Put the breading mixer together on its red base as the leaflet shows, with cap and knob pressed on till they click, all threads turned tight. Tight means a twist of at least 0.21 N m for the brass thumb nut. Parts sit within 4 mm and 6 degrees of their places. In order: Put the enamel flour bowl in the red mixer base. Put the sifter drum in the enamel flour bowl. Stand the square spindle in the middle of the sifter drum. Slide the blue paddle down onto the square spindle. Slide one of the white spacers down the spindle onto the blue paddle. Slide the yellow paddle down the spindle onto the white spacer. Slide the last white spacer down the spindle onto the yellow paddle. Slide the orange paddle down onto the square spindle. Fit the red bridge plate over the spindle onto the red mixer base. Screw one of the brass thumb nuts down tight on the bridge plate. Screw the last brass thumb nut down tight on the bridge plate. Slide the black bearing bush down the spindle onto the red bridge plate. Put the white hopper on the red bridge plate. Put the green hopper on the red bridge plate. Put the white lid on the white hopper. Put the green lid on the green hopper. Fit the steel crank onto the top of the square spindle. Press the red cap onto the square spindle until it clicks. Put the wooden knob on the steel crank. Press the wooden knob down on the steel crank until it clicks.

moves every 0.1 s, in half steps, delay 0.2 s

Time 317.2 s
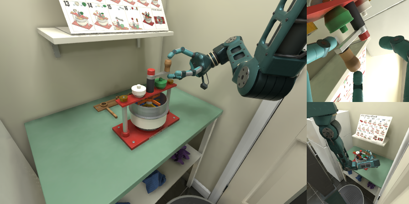C532 R520544384406510468507414450076t500454652i540523652m460523652e566528328

hold
Rt500502500i499499500m501499500
R499500501t500507500i494496500m506496500
R500500503t500512500i490494500m510494500
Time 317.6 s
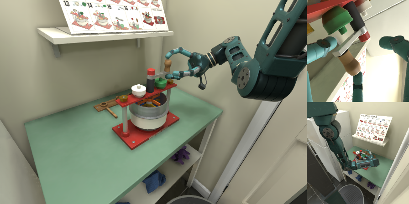C532 R519544384406510468508414450076t500454652i540523652m460523652e566528328

Rt500512500i490494500m510494500
Rt500501500i499499500m501499500
R500500503t500505498i495497498m508495498
Rt500513496i487493495m518490494
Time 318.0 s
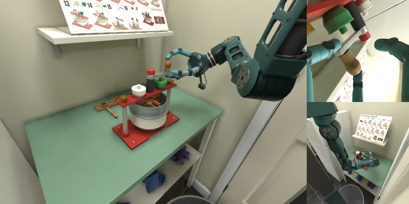C532 R519544384406510468508414450060t500462653i531518652m465520653e566528329

Rt500520493i479488491m526485490
hold
Rt500523492i488493495m527484489
Rt500522493i495497499
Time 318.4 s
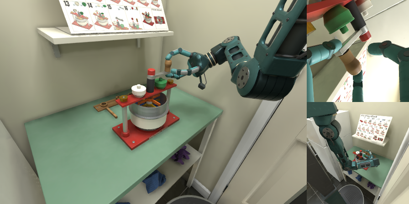C532 R519544385406510468508414450046t500463652i516509646m466519652e566528329

Ri498499500
Ri500500501
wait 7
Rm527485489
Rm527485489
Rm527485489
Rm527485489
Rm527485489
Rm527485489
Rm527485489
Rm527485489
Rm527485489
Rm527485489
Rm527485489
Rm527485489
Rm527485489
Rm527485489
Rm527485489
Rm527485489
Rm527485489
Rm528485489
Rm528485489
Rm528485489
Rm528486489
Rt500517495m523488492
Rt500507499m509495498
Rt500499500m499500500
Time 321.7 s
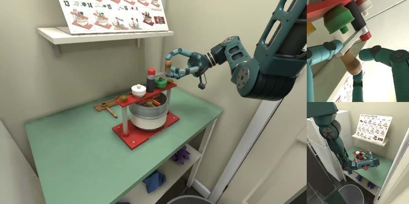C532 R519544385406510468507414450040t500464652i509505644m467519652e566528329

Ri501501500
Rt500499500i502501501m499501500
Rt500499500i503502501m499501500
Rt500496500i507504502m496502500
Rt500489500i520512506m491505500
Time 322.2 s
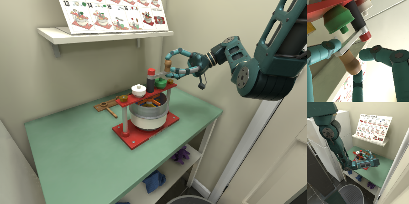C532 R519544385406510468508414450045t500461653i510506645m465520652e566528329

Rt500489500i524514506m493504500
Rt500495500i520512505m497502500
Rt500502500i512507502m502499500
hold
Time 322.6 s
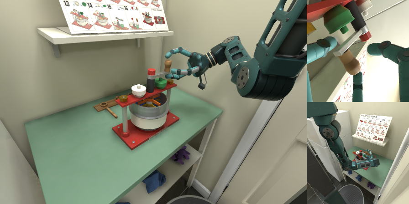C532 R519544385406510468508414450073t500450653i531518651m457525653e566528329

Ri503502500
hold
R500500497
hold
